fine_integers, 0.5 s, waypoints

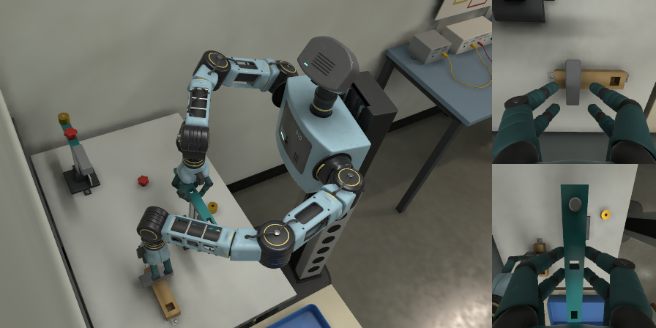R 459 75 1055, 1 0 -100, -98 -19 -1, 21, tips 19 -18 131, 19 19 131, -19 19 131, -19 -19 131. L 593 204 911, 0 0 -100, -19 98 0, 43, tips 19 30 131, 19 -30 131, -19 -30 131, -19 30 131. Base. Camera 698 829 2125, -30 -58 -76, -94 33 12
45872,7460,105532,-24226,19925,-40,2136,1864,-1811,13052,1857,1945,13111,-1857,1913,13121,-1857,-1858,13071,59329,20397,91112,3051,-31245,-38,4328,1857,2957,13110,1857,-2990,13141,-1857,-2989,13141,-1857,2971,13115,0,0,0

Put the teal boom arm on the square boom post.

44607,6255,102782,-24306,19861,128,675,1864,190,12252,1857,-1355,11408,-1857,-1386,11419,-1857,1134,11476,59312,20393,91127,3051,-31250,-61,4308,1857,2938,13108,1857,-3035,13136,-1857,-2985,13146,-1857,2981,13111,-5,6,5
